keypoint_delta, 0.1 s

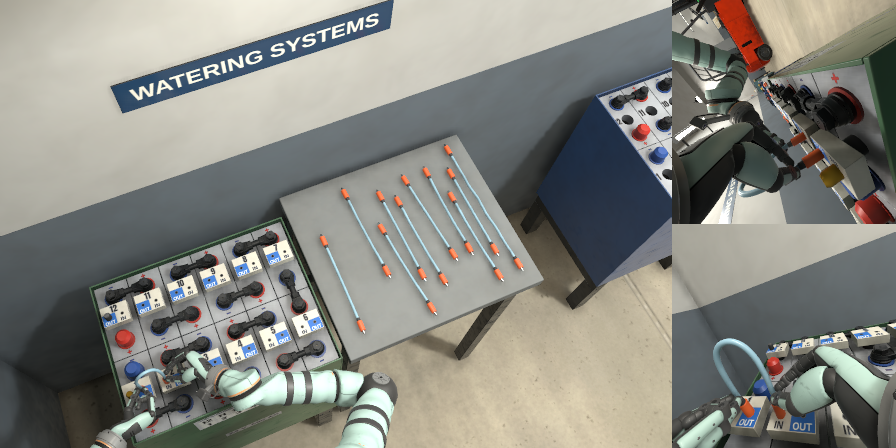R -342 1456 340, -85 47 -25, -27 3 96, 0, tips 11 33 104, 14 47 105, 6 36 57. L -399 1457 304, -17 31 93, -98 1 -19, 0, tips 15 -32 104, 15 -46 105, 5 -37 57. Base. Camera 2394, 2 90 44, 100 -2 0

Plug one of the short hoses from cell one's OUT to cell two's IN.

R517463506503502496499502507t502493501i500505500m499500502 L516473483495504497508504499t498506500i498494501m500501505 B500500500
